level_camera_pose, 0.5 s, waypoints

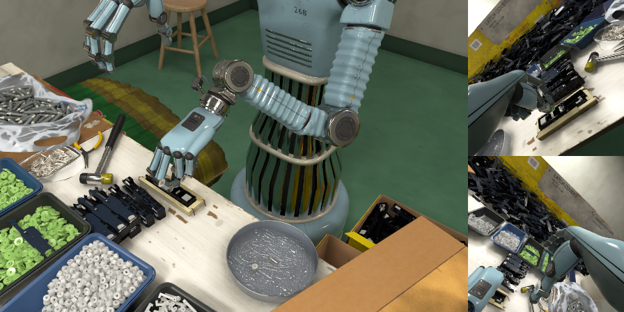R -166 308 650, 0 100 0, -65 0 -76, 108, tips 16 23 126, 25 155 127, 7 155 127, -11 156 122, -28 156 103. L -123 574 607, -3 100 -4, 65 5 76, 0, tips 16 -86 124, 26 -99 128, 5 -91 125, -10 -65 58, -22 -63 52. Camera 626, 0 64 76, 100 -1 0
R459577413500600500435500424108t500500500i500500500m500500500r500500500l500500500 L469643402497600496565505576000t500500500i500500500m500500500r500500500l500500500

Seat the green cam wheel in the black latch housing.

L469647402497600496563505577000t503484492i497514494m500506497l501500500
